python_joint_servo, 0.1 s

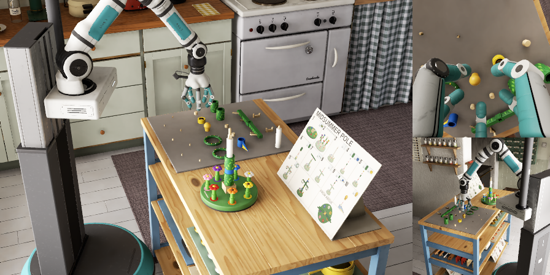R joints -31 35 109 2 34 5, 495 270 928, 1 3 -100, 91 41 3, 60, tips 0 -38 146, 36 -12 147, 23 31 146, -22 31 146, -35 -11 146. Torso joints 752. Base. Camera 740 -1981 2073, -8 86 -50, 100 9 -1
arm.servo_j([-0.546, 0.612, 1.903, 0.033, 0.597, 0.094])
arm.gripper.move(0.060)
arm.move_thumb(0.000, -0.038, 0.146)
arm.move_index(0.036, -0.012, 0.147)
arm.move_middle(0.023, 0.031, 0.146)
arm.move_ring(-0.022, 0.031, 0.146)
arm.move_little(-0.035, -0.011, 0.146)
torso.move(0.752)
base.move(0.000, 0.000, 0.000)

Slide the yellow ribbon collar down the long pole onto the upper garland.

arm.servo_j([-0.623, 0.711, 1.824, 0.008, 0.601, 0.193])
arm.move_thumb(0.000, -0.039, 0.146)
arm.move_index(0.036, -0.011, 0.147)
arm.move_middle(0.023, 0.030, 0.146)
arm.move_ring(-0.022, 0.030, 0.146)
